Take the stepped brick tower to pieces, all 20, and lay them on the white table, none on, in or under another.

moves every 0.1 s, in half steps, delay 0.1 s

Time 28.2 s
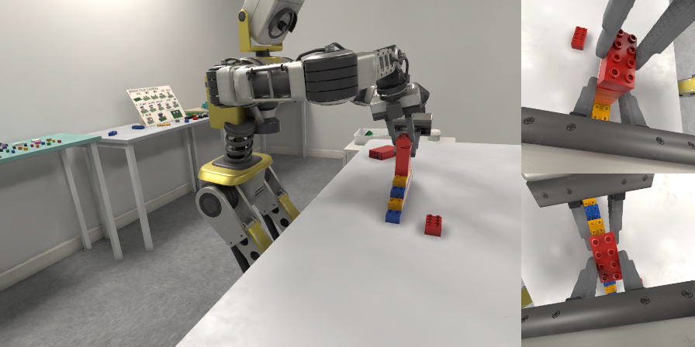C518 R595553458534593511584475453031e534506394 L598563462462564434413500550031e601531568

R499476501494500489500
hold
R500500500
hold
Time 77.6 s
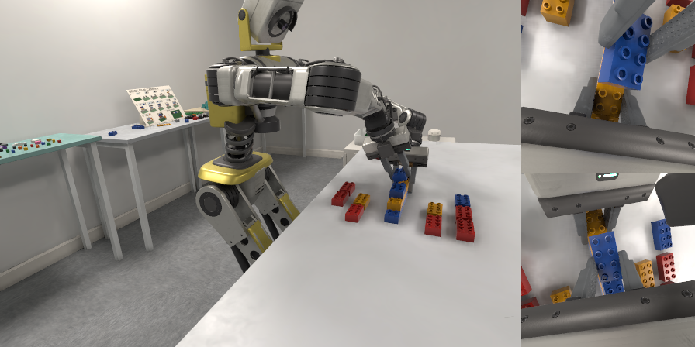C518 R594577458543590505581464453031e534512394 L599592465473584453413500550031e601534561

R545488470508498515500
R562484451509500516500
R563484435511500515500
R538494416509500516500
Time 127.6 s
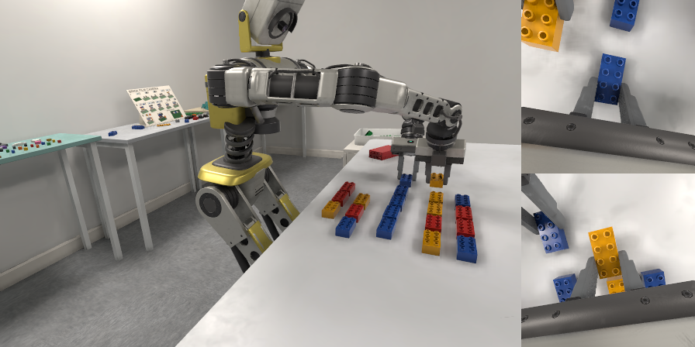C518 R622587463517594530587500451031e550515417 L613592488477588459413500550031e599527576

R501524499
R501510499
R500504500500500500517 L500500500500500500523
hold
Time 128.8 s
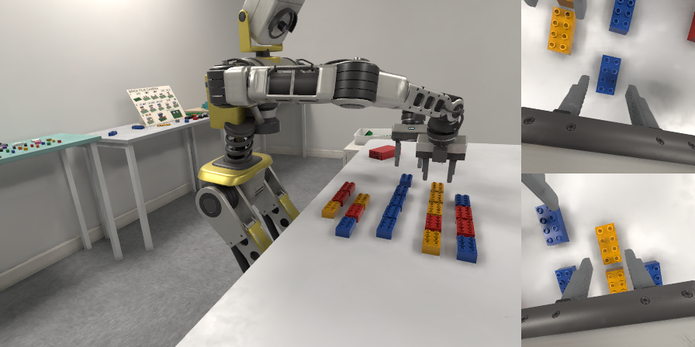C518 R620580459516595527587500451048e549512415 L614579490482593467413500549054e600521576

R430444438496500504500e446448428 L517402532518500492500
R424450432496500504500e438456429 L520402534516498491500
R422452431e431458433 L520404534515500492500
R425452431496498504500 L517418529510500495500
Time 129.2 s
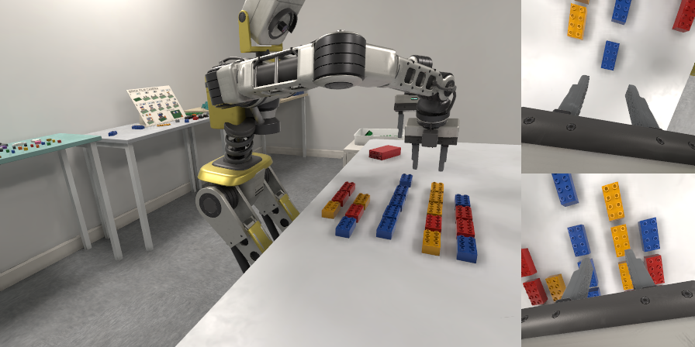C518 R605568446514596524587500451048e538500399 L617558497489597479412501548054e601510577

R425452431496498504500 L513436522
R424450432495500503500 L508464512
R424450432495500503500e418474457
R425450431496500504500e417476464
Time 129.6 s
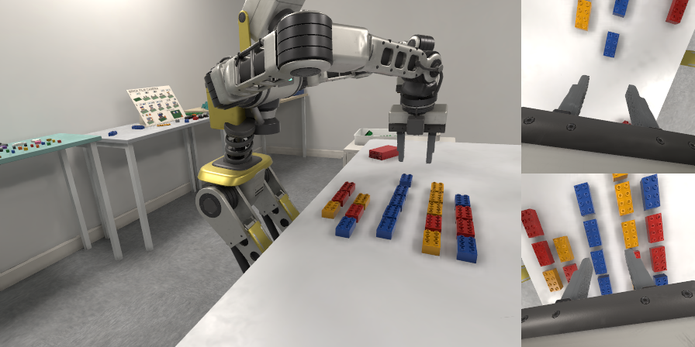C518 R589557431512597521587499451048e522493387 L620546501490598481412500548054e600505578

R427452432496500504500e417482469
R434460442
R449468455
R472482475
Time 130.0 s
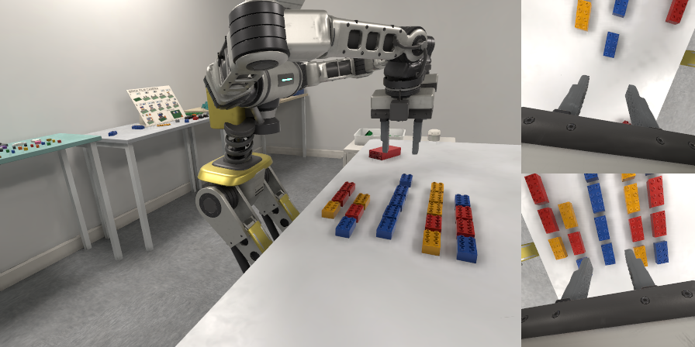C518 R575548418511598519587499451048e504490380 L620546501490598481412500548054e600505578

L500500500
hold
hold
hold
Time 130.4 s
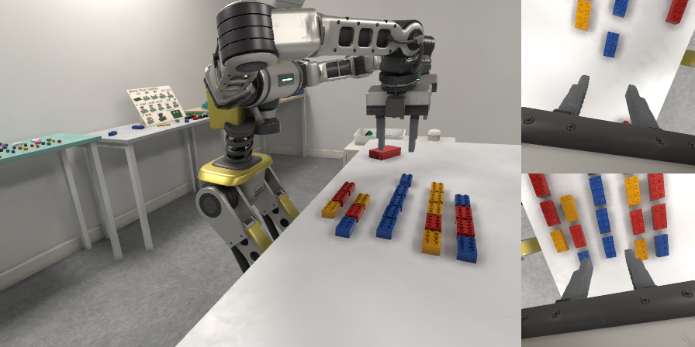C518 R572546416510598519587500451048e500490378 L620547501490598481412500548054e600505578

hold
hold
hold
hold
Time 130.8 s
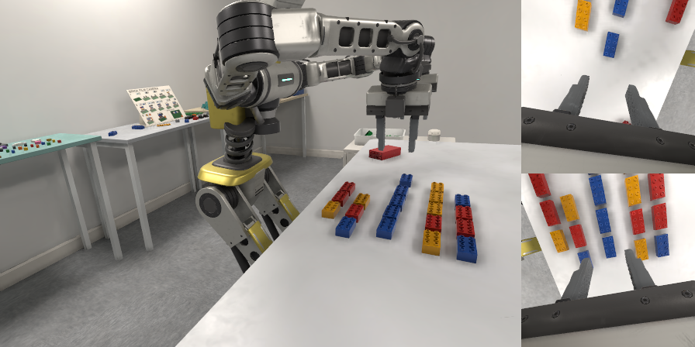C518 R572547416510598519587500451048e500490378 L620546501490598481412500548054e600505578

hold
hold
hold
hold
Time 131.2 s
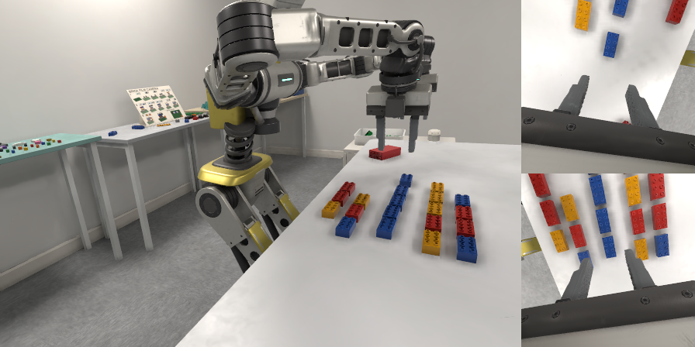C518 R572547416510598518587500451048e500490378 L620546501490598481412500548054e600505578

done
